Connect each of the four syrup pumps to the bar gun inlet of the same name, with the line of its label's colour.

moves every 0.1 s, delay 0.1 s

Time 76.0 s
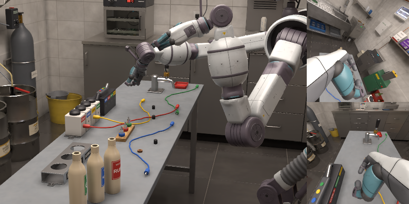C516 R473664875449586497536524590014t524534633i526582635m509554593e595614894 L510570692428539558551473582020t524470633i525413635m509446593e594653672

B503476500
B503479500
B502481500
B502483500
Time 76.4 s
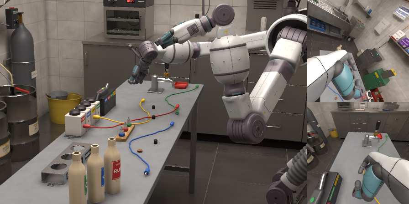C516 R476664884449586497536524590014t524534633i526582635m509554593e598614903 L513570701428539558551473582020t524470633i525413635m509446593e597653681

B502486500
B502489500
B501491500
B501494500
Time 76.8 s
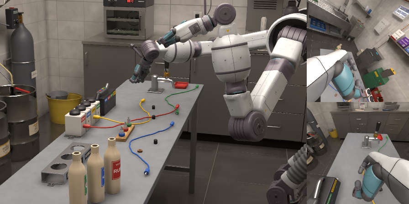C516 R477664889450586497536524590014t524534633i526582635m509554593e600614908 L514570706428539558551473582020t524470633i525413635m509446593e598653686

B500497500
hold
hold
hold
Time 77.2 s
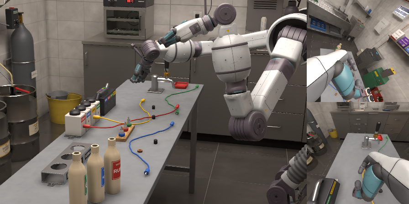C516 R478664889449586497536524590014t524534633i526582635m509554593e600614909 L515570707428539558551473582020t524470633i525413635m509446593e599653686

hold
hold
R512494507501498501500 L498507515498503500500e513500490
R526487514501497501500 L496514529497506500500e526497479
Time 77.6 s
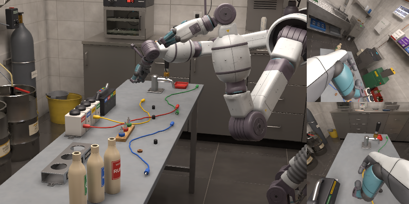C516 R479663890449586497535524591014t524534633i526582635m509554593e601614911 L514571709429539558552474581020t524470633i525413635m509446593e601653685

R537481521502496501500 L496520542496509500500e526498480
R542478523502495502500 L495522548495510501500e516503492
R544479524502494502500 L493525551494511500500
R543479524502494501500 L492525551494511500500
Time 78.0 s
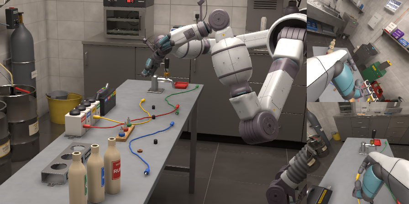C516 R496654899446584496528522594014t524534633i526582635m509554593e615614931 L512581728437544564563480575020t524470633i525413635m509446593e608653680

R543479524502495500500e538493542 L493525550495511500500
R544478524502495501500e539491540 L495525549495511500500
R545478524502494501500e543491539 L496525549495511501500
R546480524502493501500e545492537 L497526550495511501500
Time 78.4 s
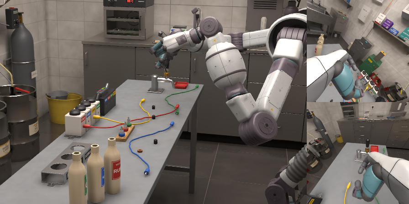C516 R514645910445583495520519596014t524534633i526582635m509554593e631611948 L509592749448549569574486566020t524470633i525413635m509446593e608654682

R545480525502493501500e547490535 L498526551494511500500e493505510
R545481525502494501500e549490532 L498526550494511500500e490506512
R544480525502494502500e551489530 L498526550495511500500
R545482524502494502500e552489527 L500528549495511500500
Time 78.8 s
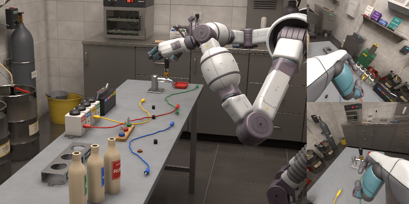C516 R533637920443582493510516598014t524534633i526582635m509554593e651607962 L508603771459556572584491554020t524470633i525413635m509446593e604656685

R545480524502494501500e554487525 L502526549495511501500
R545480525502494501500e556486522 L504527548494511500500
R545481525502494501500e558485519 L504528548494511500500
R545481525503494502500e561484516 L505528548495511500500
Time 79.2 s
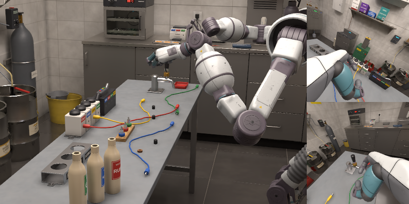C516 R551628931442581491501512599014t524534633i526582635m509554593e675601972 L509615792470562573591496541020t524470633i525413635m509446593e599655689

R544481524503494502500e563484513 L507529548495511500500
R544480524502493502500e566483509 L509529547495511500500
R544480524502493502500e568481505 L510529547495510501500
R545481525502493502500e571480500 L512530546494510501500
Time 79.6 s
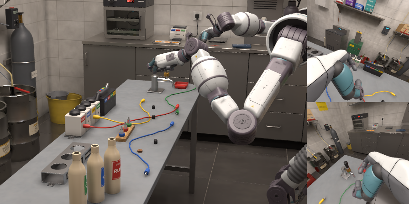C516 R570620941440579488491508599014t524534633i526582635m509554593e703594977 L513628812482568571596498526020t524470633i525413635m509446593e593658697

R545480525502494502500e570478495 L514530545494511500500
R544480524502495501500e569477492 L516530544495511500500
R544480524502495502500 L518531543495510500500
R544480524502494502500 L519531542495510500500
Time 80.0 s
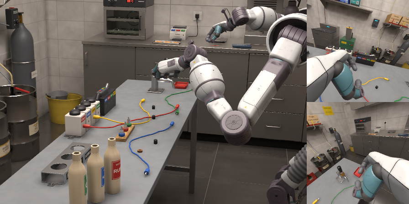C516 R589611952439578486483504599014t524534633i526582635m509554593e732585974 L520641831492574567599500511020t524470633i525413635m509446593e590663707

R544480524502494502500 L520530543495510500500
R543480524502495502500 L520530543495510500500
R536483521502495501500 L520531542495510500500e496510527
R527486516501496501500 L519531542495510501500e495509526
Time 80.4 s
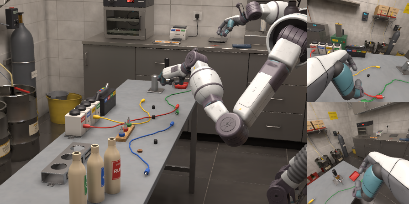C516 R606603962438577484476501597014t524534633i526582635m509554593e759575964 L528655850502579562600501496020t524470633i525413635m509446593e588669719

R515493509501498501500 L518532541494511500500e495508527
L517533539494512500500e495507527
L515538533496509500500e503509520
L512544525498504500500e511513514
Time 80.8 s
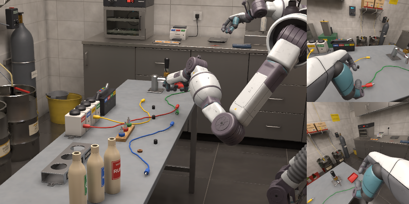C516 R610601964438577483474500597014t524534633i526582635m509554593e765573960 L536670866510584554598500481020t524470633i525413635m509446593e587672729

L508543514499501500500
L504538505
L501523500
L500508500
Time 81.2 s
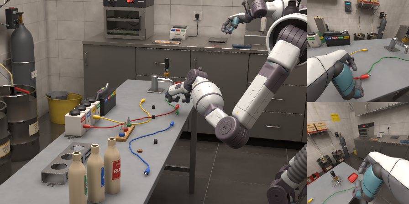C516 R610601964438577483474500597014t524534633i526582635m509554593e765573960 L538685870511584553598500480020t524470633i525413635m509446593e592677731

hold
hold
R500500500
hold
L499501502500501500500
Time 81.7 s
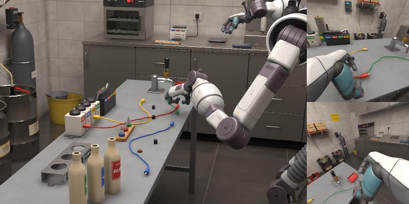C516 R610601964438577483474500597014t524534633i526582635m509554593e765573960 L538685870511584553598500480020t524470633i525413635m509446593e593677731

L498505512500503500500
L496510523500504500500
L497513524500504500500
L498515517
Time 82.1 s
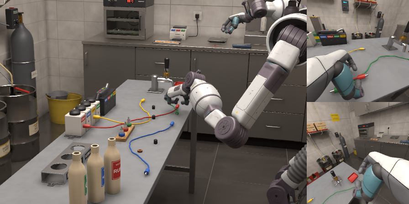C516 R610601964438577484474500597014t524534633i526582635m509554593e765573960 L537689877514584552597500475020t524470633i525413635m509446593e591677737

L500515509501501500500
L501515504e503502500
L501509501e502501498
L500503500
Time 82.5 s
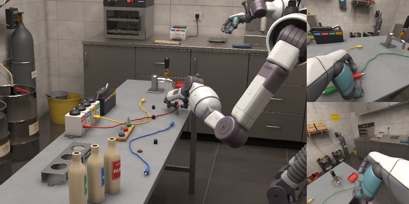C516 R610601964438577484474500597014t524534633i526582635m509554593e765573960 L537694880514584553597500474020t524470633i525413635m509446593e592678738

hold
hold
L500502500501500500500t500496500i500504500
L500503500502500499500t500495500i500505500
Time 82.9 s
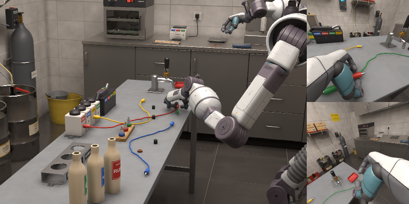C516 R610601964438577483474500597014t524534633i526582635m509554593e765573960 L537695880514584553597500474019t524470633i525414635m509446593e592679738

hold
Li501505500
Li501505500
Lt500499500i501505500
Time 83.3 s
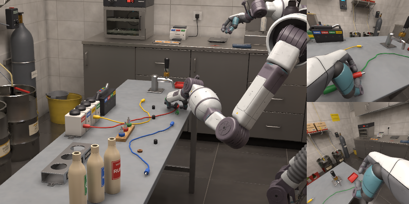C516 R610601964438577483474500597014t524534633i526582635m509554593e765573960 L537695880515583554597500474011t524465633i526421635m509446593e593679737

Lt500498500i500505500
Lt500497500i500505500
Lt500496500i500505500
Li501505500
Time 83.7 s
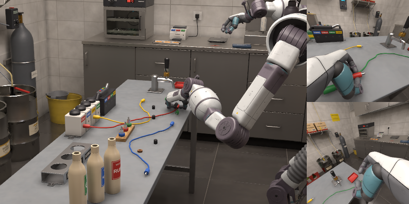C516 R610601964438577483474500597014t524534633i526582635m509554593e765573960 L537695880515583554597500474006t524462634i527426636m509446593e593679737

Lt500500499i500501500
Lt501493496i501507496m500500498
Lt502485492i503514491m500501496
Lt503479490i504519488
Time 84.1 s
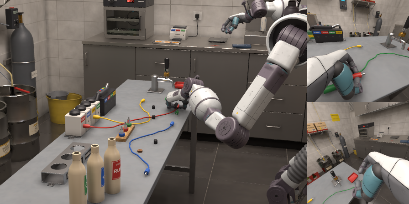C516 R610601964438577483474500597014t524534633i526582635m509554593e765573960 L537695880515583554597500474003t524461632i527429635m509446591e593679737

Lm500500496
Lt503479491i503519490m500500496
L500496500m500500496
L500491500m500500496
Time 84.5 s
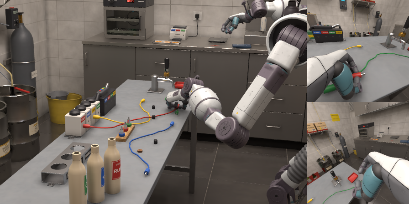C516 R610601964438577483474500597014t524534633i526582635m509554593e765573960 L537695880515583554597500474002t523460633i528430635m509446586e593679737

L500484500m500500496
L500479500
L500476500m500500496
L500477500
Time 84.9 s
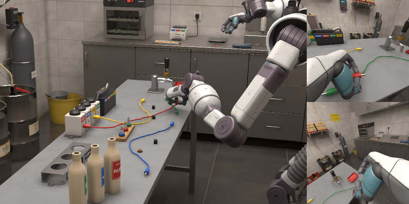C516 R610601964438577483474500597014t524534633i526582635m509554593e765573960 L537686880515583554597500474002t522460633i528430635m509446582e590677739

L500485500
Lt505479489m500498499
hold
hold
L495493498500495500500e498499503
